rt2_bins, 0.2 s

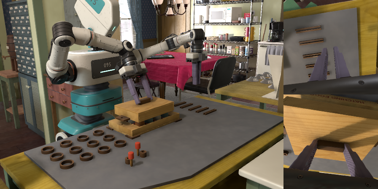R 452 -49 129, 48 -4 -88, 9 100 0, 67. L 471 360 137, 0 0 -100, 9 100 0, 16. Base. Camera 1308 -964 494, -66 70 -26, 73 68 -3

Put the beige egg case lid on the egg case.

0 128 128 117 128 128 128 144 128 128 128 128 128 128 224 128 128 128
